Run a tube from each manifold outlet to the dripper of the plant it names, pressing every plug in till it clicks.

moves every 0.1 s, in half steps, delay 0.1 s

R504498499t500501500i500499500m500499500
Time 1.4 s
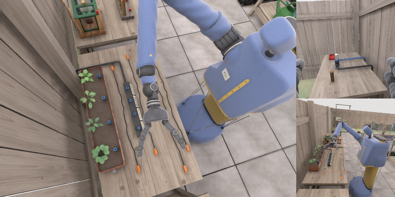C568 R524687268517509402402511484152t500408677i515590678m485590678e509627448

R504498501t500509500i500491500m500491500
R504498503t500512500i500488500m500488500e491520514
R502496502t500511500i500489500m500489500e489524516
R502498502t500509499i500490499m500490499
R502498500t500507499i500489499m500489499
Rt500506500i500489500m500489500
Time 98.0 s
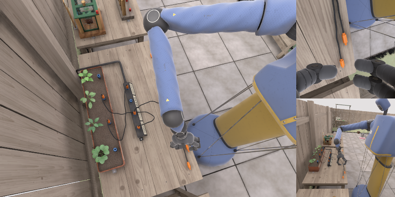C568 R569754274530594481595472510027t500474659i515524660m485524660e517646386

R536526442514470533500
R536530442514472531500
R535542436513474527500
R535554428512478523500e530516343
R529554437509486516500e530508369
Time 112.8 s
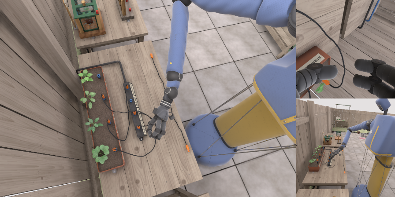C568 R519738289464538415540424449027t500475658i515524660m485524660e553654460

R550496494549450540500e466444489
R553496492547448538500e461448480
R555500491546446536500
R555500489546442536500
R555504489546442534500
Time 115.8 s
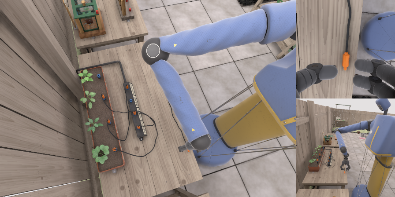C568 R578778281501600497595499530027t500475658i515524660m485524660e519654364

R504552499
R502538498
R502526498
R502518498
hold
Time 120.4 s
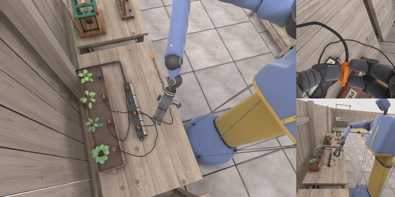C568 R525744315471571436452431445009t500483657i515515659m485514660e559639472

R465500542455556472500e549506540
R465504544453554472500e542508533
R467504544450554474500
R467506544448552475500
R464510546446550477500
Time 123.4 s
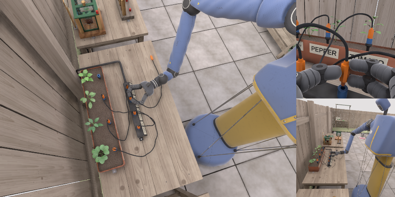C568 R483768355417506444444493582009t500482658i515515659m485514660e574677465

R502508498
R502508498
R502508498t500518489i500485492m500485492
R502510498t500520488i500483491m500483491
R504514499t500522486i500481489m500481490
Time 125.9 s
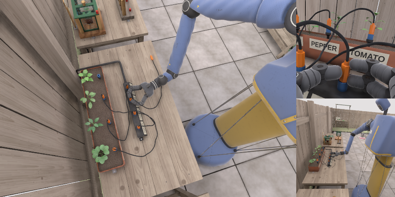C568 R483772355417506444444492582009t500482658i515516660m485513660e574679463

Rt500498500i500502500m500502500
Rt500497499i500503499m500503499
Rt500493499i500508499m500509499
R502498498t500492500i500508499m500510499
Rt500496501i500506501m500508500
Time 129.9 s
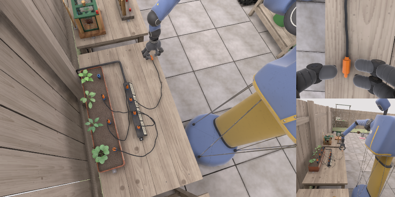C568 R521782451501600500404501471027t500474659i515524660m485524660e586620495

R500532500
R502530500
R504524499
R502516500
R502508498
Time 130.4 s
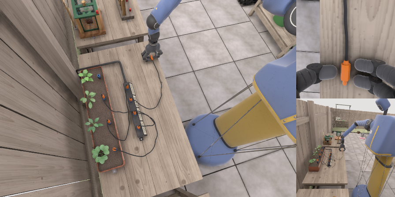C568 R521790451501600500404501471027t500474659i515524660m485524660e584626493

hold
hold
Rt500504500i500496501m500496501
hold
Rt500504500i500496501m500496501
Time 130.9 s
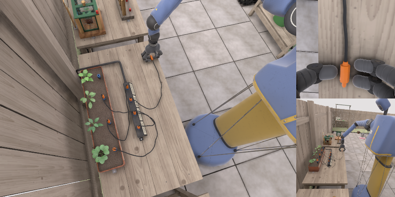C568 R520790451500600500404500471022t500477658i515522660m485522659e584626493

Rt500503500i500495500m500496500
Rt500503500m500496500
Rt500503500i500496500m500496500
Rt500503501i500496501m500496501
Rt500499501i500496501m500500501
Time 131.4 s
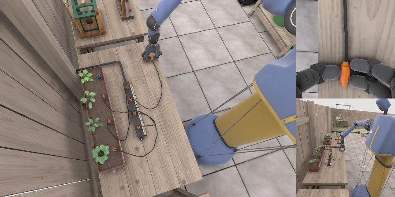C568 R520790451500600500404500471014t500480658i515517659m485517659e584626493

Rt500503498i500498499m500498499
Rt500512493i500491495m500491495
Rt500520487i500485491m500485491
Rt500521487i500483491m500483491
Rt500521487i500482491m500482491
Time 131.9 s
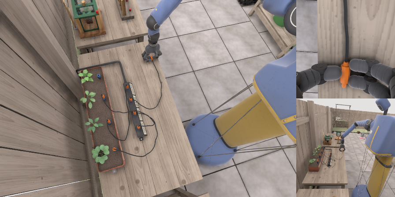C568 R520791451500600500404500471009t500483657i515515658m485515658e584626493

hold
hold
R504480499
R499456496
R484424491t500520488i500483491m500484492
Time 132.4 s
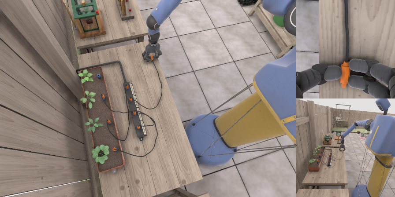C568 R520787451501600500404501471009t500483657i515515659m485515658e585624494

R469400482t500517490i500486493m500486494
R450386474500504502500t500516491m500487494
R436388465497508505500t500518489i500485492m500485492
R424392460490516510500t500520487i500483491m500483491
R423400456482522517500t500521486i500482490m500482490
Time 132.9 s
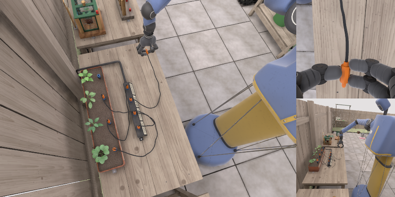C568 R506760444496600497403495476009t500483658i515515659m485515659e586614495

R420408453475528522500t500522486i500481490m500481490
R418416451470530527500
R419426449463532529500
R419432447459534532500
R417440447453536531500
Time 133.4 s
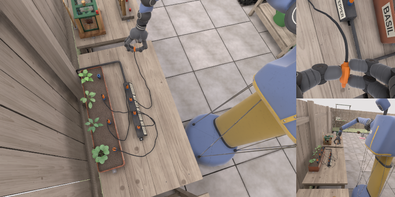C568 R483739430470592475405471508009t500483658i515514659m485514659e591603498

R419448445449536531500
R420458443443534531500
R422466443439530530500
R424474444437528530500
R424482440435526528500
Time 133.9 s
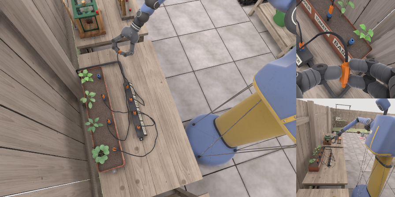C568 R460728415439561449422465551009t500483658i515514659m485514659e590607498

R423492437431522527500
R425504436431518527500
R435518440440512525500e448652445
R444528446449508520500e450650435
R448538447456506518500e456652426
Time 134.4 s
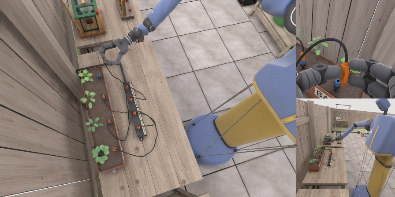C568 R440729400424516437435486575009t500483658i515514659m485514659e579638487

R452562445469504514500e460656414
R457574451482504511500e468640414
R474568468491502506500e479604431
R489550484
R499524496i500481489
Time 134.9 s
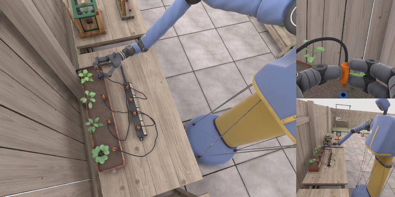C568 R430744390423500436436494577009t500483658i515514659m485514659e572666471

Rt500519489i500483491m500484492
R504498499502502500500t500516491i500486493m500487494
hold
R502496498m500487493
hold
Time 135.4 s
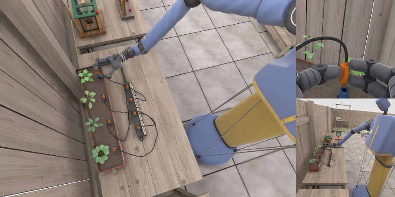C568 R430745389422500437437493577009t500482658i515514659m485514659e572667470

hold
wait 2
R500498500498500500500
R498500502496500497500
R498502500
R500502500498500498500
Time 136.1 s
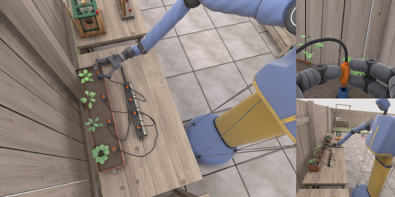C568 R429746390422500437437495577009t500482658i515514659m485514659e572667470

R502504498
R502506500
R504508499e508528489
R504508499e512530490
R504508499e508528489
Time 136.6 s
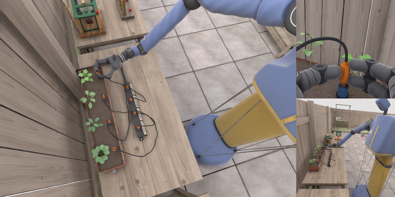C568 R429748390423500437437496577009t500482658i515514659m485514659e573671469

R504510499t500519489i500484492m500485492e508526489
R504514499t500521487i500482490m500483490e507528487
R504516501t500523485i500481489m500481489e507528487
R502516498e509528487
R504520499e509530486
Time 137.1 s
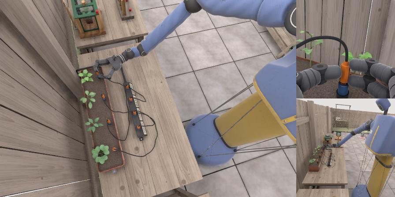C568 R429750390423500437437496577009t500483658i515515659m485514659e576674468

R506524499e507530485
R504528499e507532483
R504530499e509534484
R506528501e509530486
R504534501e510534482
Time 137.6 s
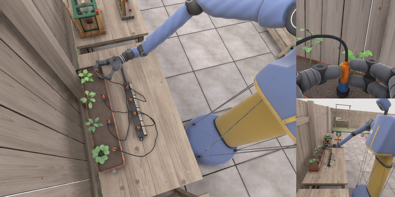C568 R429751390422500437437496577009t500483658i515514659m485514659e578678467

R504538499e510536480
R500500500500500500500e498500498
R502500500e496496501
hold
hold
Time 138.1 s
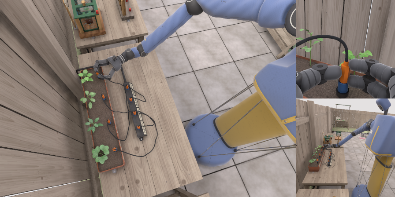C568 R429751390423500437437496577009t500483658i515514659m485513659e578677468

hold
hold
R504498499500500500500
R504496499
hold
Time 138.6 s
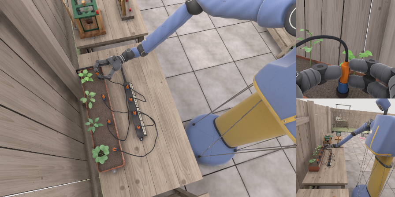C568 R429751390423500437437496577008t500483658i515514659m485514659e578677468

hold
R504498501t500512493i500490495m500490495
R504500501t500500499i500499500m500499500
Rt500499500i500501500m500501500
R504500499t500498500i500502500m500502500
Rt500497499i500503499m500503499
Rt500493500i500508499m500508499
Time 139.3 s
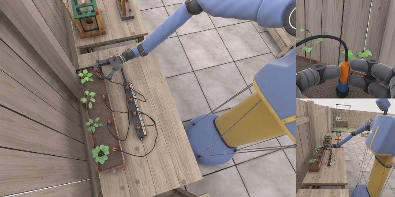C568 R429751390423500437437496577014t500480659i515517660m485516660e578677468

Rt500493500i500508500m500509500
Rt500496501m500507501
Rt500499500i500502501m500503501
R504494501t500498500i500503501m500503501
R514492509t500490501i500511501m500511501
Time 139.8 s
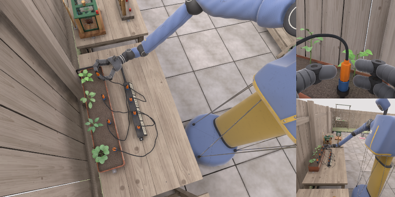C568 R429751390423500437437496577028t500474659i515525660m485524660e579677468

R530490522t500487508i500519514m500519514
R553484539t500479517i500523517m500523517
R569476553500500498500t500483516m500517515
R577464563507500493500i500508506e531420568
R580460561514500491500t500496503e524388572
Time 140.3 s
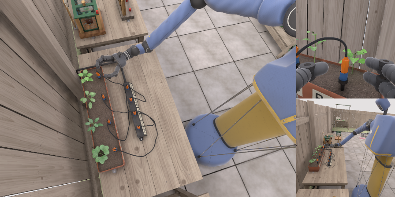C568 R441748400422502437437496578076t500451675i515549677m485549677e586665481

R572454555521498486500e517374567
R562456545528496483500t500499499
R553454541532496482500
R548450536535494478500
R544448533535492477500
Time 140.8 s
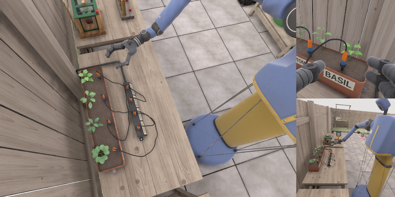C568 R458738413425527440436488575079t500448676i515550678m485550678e589626495

R542442533538492475500
R541432531538492473500
R532430523533492478500
R520440512522494484500
R509462504510496492500
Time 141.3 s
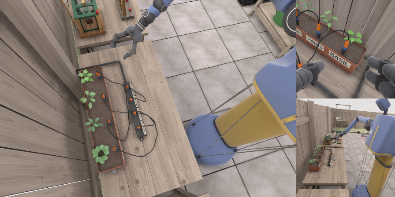C568 R468724421436558450428479567080t500448676i515550678m485550678e591591497

hold
R500494500
hold
hold
hold
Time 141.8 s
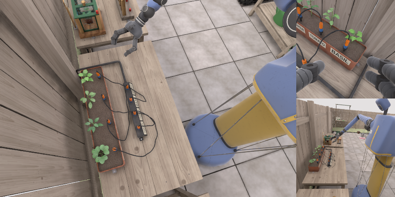C568 R468721421439561450427480565080t500448676i515550678m485550678e592589497

hold
R503494496
hold
hold
hold
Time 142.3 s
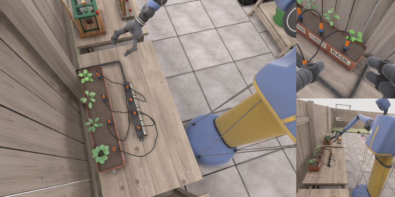C568 R468720421438561450427480565080t500448676i515550678m485550678e592589497

hold
R504496499
hold
hold
hold
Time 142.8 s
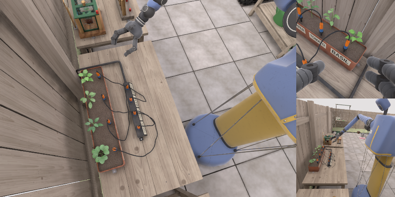C568 R468720421438561450427480565080t500448676i515550678m485550678e592589497

hold
hold
hold
hold
hold
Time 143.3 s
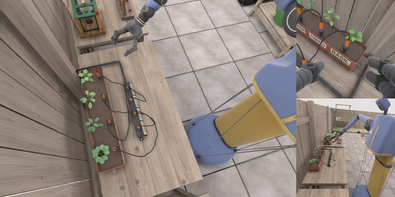C568 R468720421438561450427480565080t500448676i515550678m485550678e592589497

done
